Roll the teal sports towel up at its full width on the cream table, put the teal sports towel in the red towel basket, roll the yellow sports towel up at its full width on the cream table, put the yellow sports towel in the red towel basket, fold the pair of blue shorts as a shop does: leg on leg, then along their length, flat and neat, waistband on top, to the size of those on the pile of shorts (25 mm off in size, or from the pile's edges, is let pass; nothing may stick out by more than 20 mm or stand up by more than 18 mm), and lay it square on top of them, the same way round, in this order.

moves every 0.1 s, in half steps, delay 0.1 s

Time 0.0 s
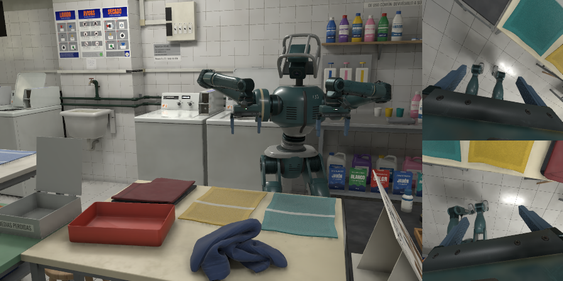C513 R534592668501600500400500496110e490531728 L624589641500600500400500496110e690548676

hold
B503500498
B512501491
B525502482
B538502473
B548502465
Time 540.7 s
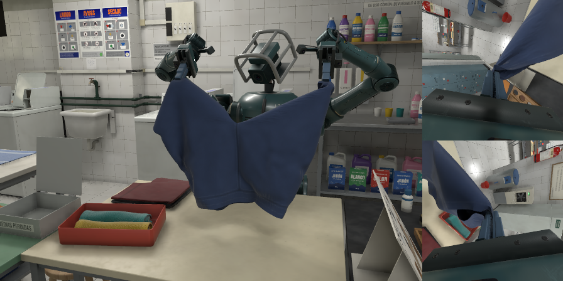C513 R470524561475557422482418446004e446517666 L579524526475558422518582555003e655526595

hold
hold
hold
hold
hold
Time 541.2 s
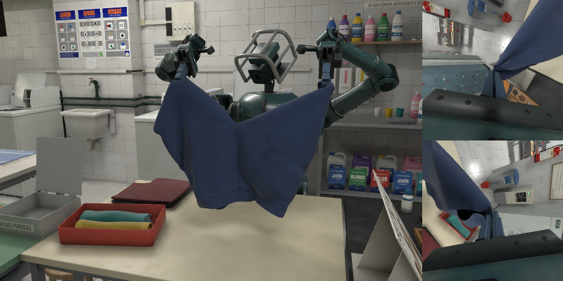C513 R470524561475557422482418446004e446517666 L579524526475558422518582555003e655526595

hold
hold
hold
hold
hold
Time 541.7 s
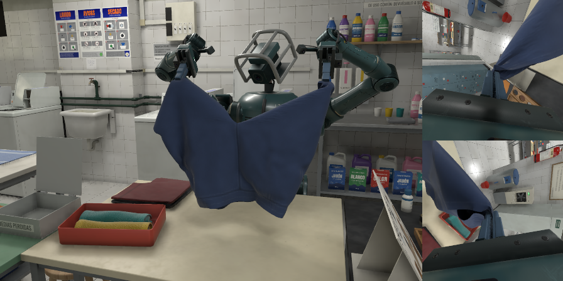C513 R470524561475557422482418446004e446517666 L579524526475558422518582555003e655526595

hold
hold
hold
hold
hold
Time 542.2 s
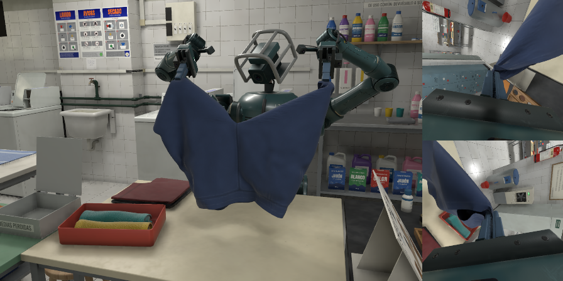C513 R470524561475557422482418446004e446517666 L579524526475558422518582555003e655526595

hold
hold
hold
hold
hold
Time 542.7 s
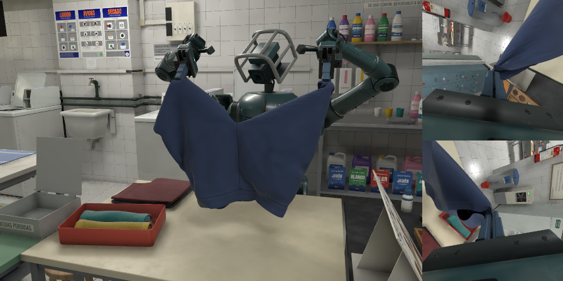C513 R470524561475557422482418446004e446517666 L579524526475558422518582555003e655526595

hold
hold
hold
hold
hold
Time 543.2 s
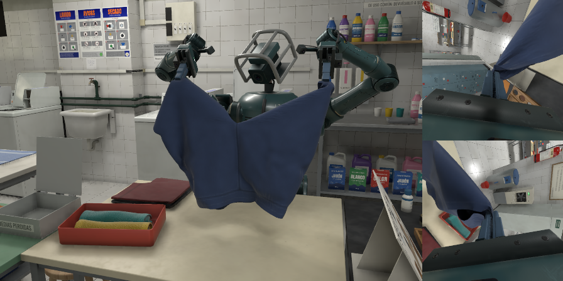C513 R470524561475557422482418446004e446517666 L579524526475558422518582555003e655526595

hold
hold
hold
hold
hold
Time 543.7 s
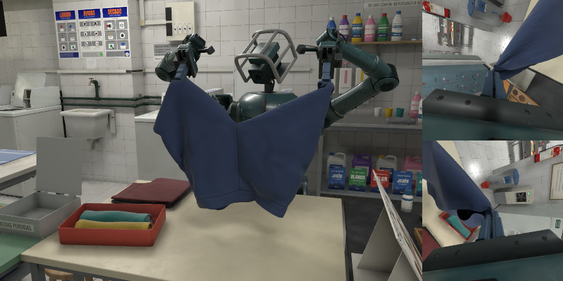C513 R470524561475557422482418446004e446517666 L579524526475558422518582555003e655526595

hold
hold
hold
hold
hold
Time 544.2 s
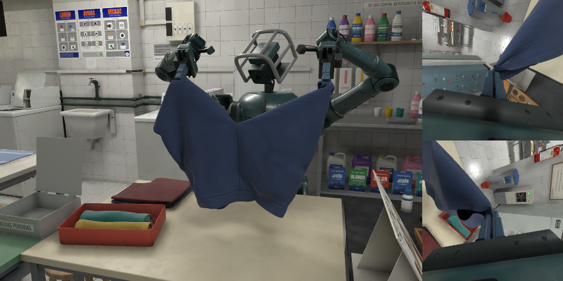C513 R470524561475557422482418446004e446517666 L579524526475558422518582555003e655526595

hold
hold
hold
hold
hold
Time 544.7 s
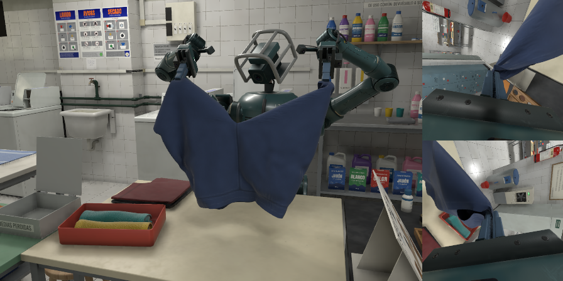C513 R470524561475557422482418446004e446517666 L579524526475558422518582555003e655526595

hold
hold
hold
hold
hold
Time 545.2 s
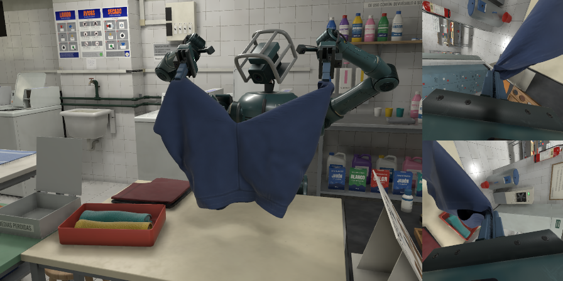C513 R470524561475557422482418446004e446517666 L579524526475558422518582555003e655526595

hold
hold
hold
R507502483 L494502489
R514506465502500500500 L488506476502500500500e485492492
R519508454504500499500 L486510466e478490489
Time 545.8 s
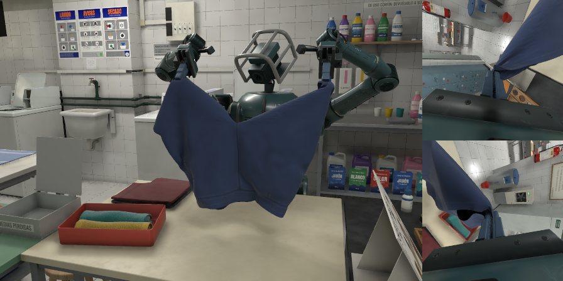C513 R470524560475557422482418446004e447517665 L579524525475558422518582555003e655526594

R519508454504500499500 L486510466504500497500
R519508458502500500500 L487508468
R519508458502500500500 L487508470502500500500
R519508456504500499500 L487510470502498500500
R519506456504500499500 L487508468504500499500
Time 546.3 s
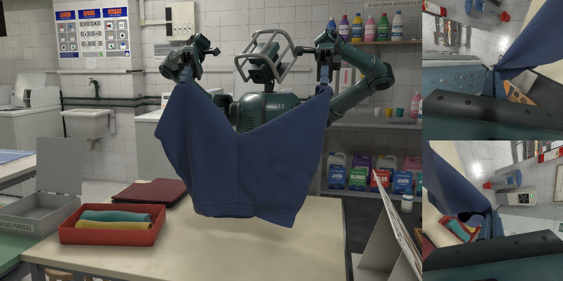C513 R475527549476560424481420443004e453514655 L575527517476560424518580557003e649525591

R519508456 L487508468504500499500
R519508458502500500500e532496462 L487508468
R519506458504500499500e534496462 L487508470502500498500
R518508463504500499500 L487510472504500497500
R513524478504500497500 L491524485506500499500
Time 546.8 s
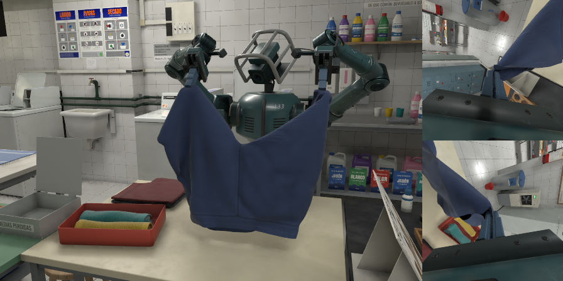C513 R481529536476564427481423439004e462514642 L571529508477563426519577560003e641525586

R508540497506500497500 L498540500506500499500
R504548510508500497500 L504546510506500497500e512508500
R504548512508500499500 L504548512508500497500
R502550510508500499500 L504548512508500499500
R504548510508500497500e490506502 L504548512508500499500
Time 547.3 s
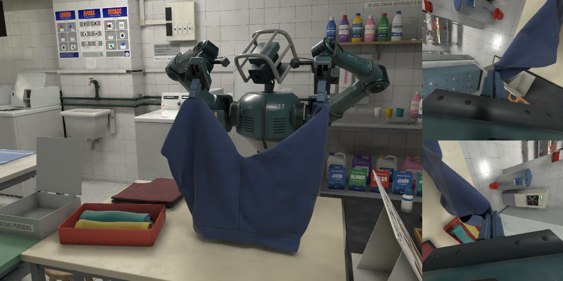C513 R483539536477568430479427435004e461516640 L571539508478568430521574564003e642527585

R507542519508500497500e491502508 L507544519508500497500
R511534529510500496500 L509538529510500496500
R510534535510500496500 L512534535510500496500
R512534535510500496500 L510532533510500496500
R512534535510500496500 L510534533512500496500
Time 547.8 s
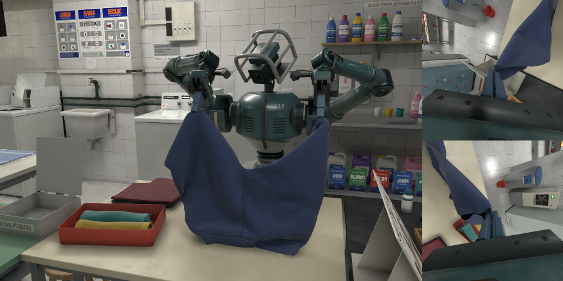C513 R484550541479574435478432430004e458517642 L572550513479573435522568570003e647530585

R511534533512500496500 L510534535512500498500
R511534533512500496500 L512534535510500498500
R511534533510500496500e493500509 L511534533510500496500e515502508
R512534535510500496500 L510534533510500496500
R512534535510500496500 L510532535510500496500
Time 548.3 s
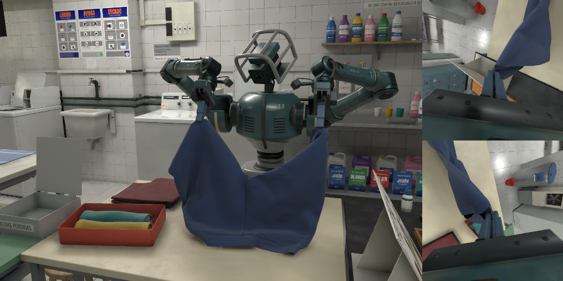C513 R487559550481580442476439424003e455518645 L575559522481579442524561576003e651532587

R511534533510500496500 L510534535512500496500
R511534533510500498500 L511534533512500496500
R511534533512500496500 L511534533510500496500
R512534535512500496500 L510534535510500496500
R512534535510500496500e495502507 L510534535510500496500
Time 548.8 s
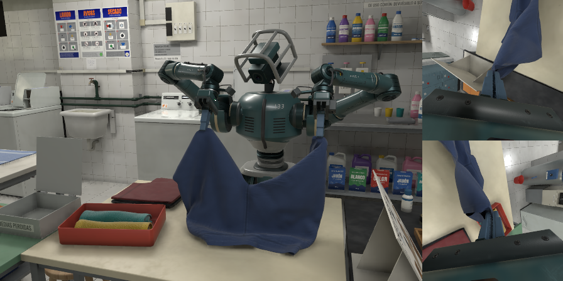C513 R490568559483585450474447419003e452520647 L578568530484585449526553581003e655535588

R511534533510500496500e495500507 L510534535510500498500
R511534533510500496500 L512536535512500498500
R511538533512500496500 L511538533512500496500
R512540535512500496500 L510540533512500496500
R512540535512500496500 L510540535510500496500e509506507
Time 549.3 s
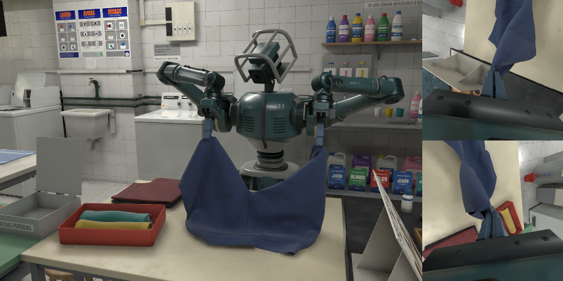C513 R493577567486589457472455415003e450521648 L581577539486589457527545585003e659538589

R512538535510500496500 L512538535510500496500
R511540533510500496500 L510538535510500496500
R511540533512500496500e496504499 L510540535512500496500
R511540533512498496500 L512540535512500496500
R512538535510500496500 L511538533512500496500
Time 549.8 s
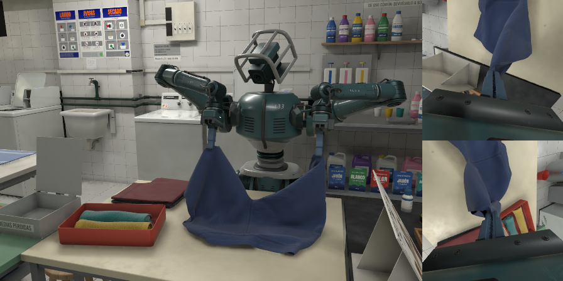C513 R495588576489593466471464411003e448523648 L584588548489593466528536589003e661540590

R512540535512500496500 L512540535512500496500
R511540533512500496500 L510540535512500498500
R511540533512500498500 L510540535512500498500
R512538535510500498500 L510538533510500496500
R512538535510500496500e499506496 L512538535510500496500
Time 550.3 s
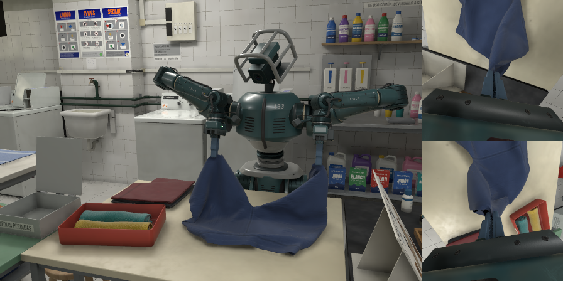C513 R499599586492597476470475408003e447526646 L587599558492597476529525592003e664545590

R511540533510500496500e497506494 L512538535512500496500
R511536531510500496500e499508492 L510536533512500496500
R508522521508500497500 L505524519
R501508508
hold
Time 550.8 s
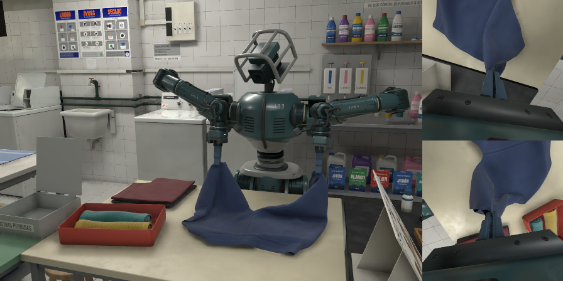C513 R501607593494598483470482406003e446528645 L589607565495598483530518594003e665547591

hold
R500500500
hold
R500502500
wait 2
L500500502
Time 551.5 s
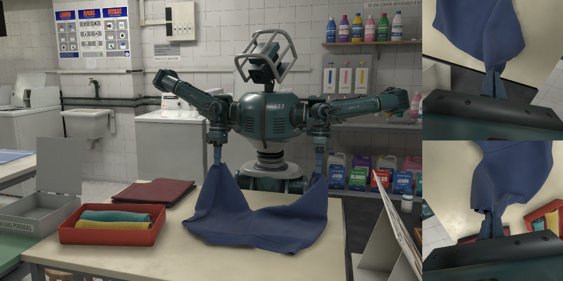C513 R501607593495598483470482406003e446528645 L589607565495598483530518594003e665547591

hold
R500496498 L502496498
R488480490498498500500 L503480483498508498500
R476462480494498501500 L505462471493518497500
R471452474492500503500 L504452465491524497500e501484508
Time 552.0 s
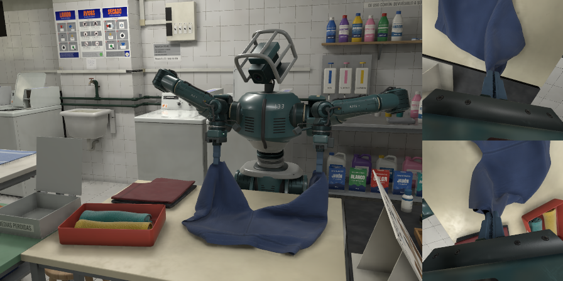C513 R499605592494598482470481406003e446528646 L589604563495598482534519592003e665547591

R471450474492500503500 L504452465491524495500
R471450474492500503500 L506452461489524496500
R469450475492500501500 L506452463489522496500
R469450475492500503500e497490521 L506452463489522498500
R469450475492500503500e501490518 L506452463491524495500
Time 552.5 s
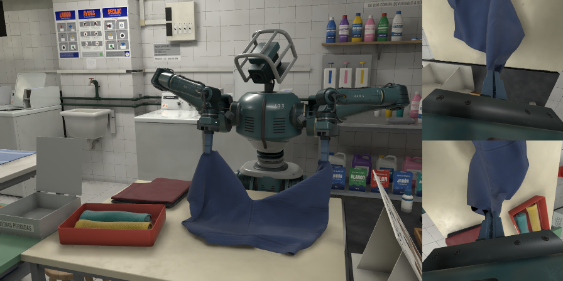C513 R492592585492597475471474408003e444527651 L591592553493597475553525581003e665544592

R469450475492500503500e501492516 L506452463491524495500
R469450475492500501500e498496514 L504450463489524496500
R469450475492500501500e500494510 L504452463489522498500
R471452474490500504500 L504452463489522496500
R471450474488500504500 L504450463487522494500
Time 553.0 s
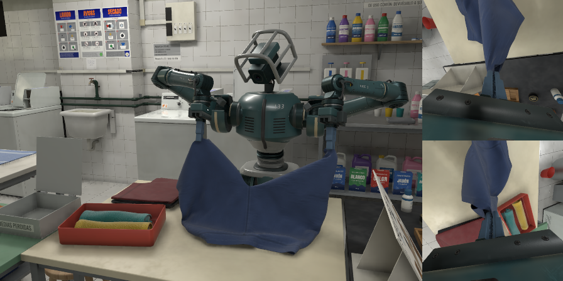C513 R483578577490594468472467410003e443525656 L592578543490594468571529564003e664541592

R469448475487500506500 L502448463483522493500
R467446473485500507500 L502446461481520493500e492482503
R469446473483500505500 L502446461481520493500
R469446473483500505500 L502446461481520493500
R469444473485500505500e504490510 L502446463481522493500
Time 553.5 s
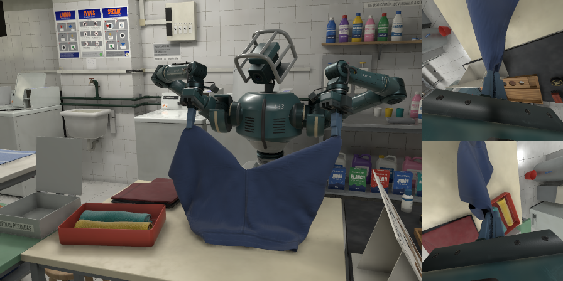C513 R475564570486589456474454415003e443524658 L592564533488589456583533544003e662537592

R469446473485500507500e505488507 L502446463481522493500
R469446475485500507500e505490505 L502446463481520493500
R469446475483502507500 L502446461481520493500
R469446473483502505500 L502446461481520493500
R469444473485500505500 L500444464481520493500
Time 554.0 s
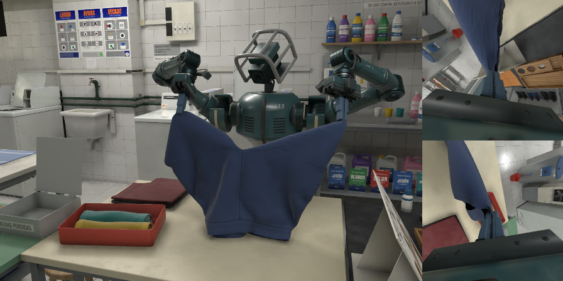C513 R469552563482582445476443422003e444522660 L592552524484582445591533524003e660535592

R469444475485500505500 L500444464481520493500
R472446476485500507500 L499446468481516495500
R476450478487500506500e510488498 L495450472483510497500e486482500
R478450479488502504500 L494450475485508494500
R479448481488502504500 L494448475485508494500
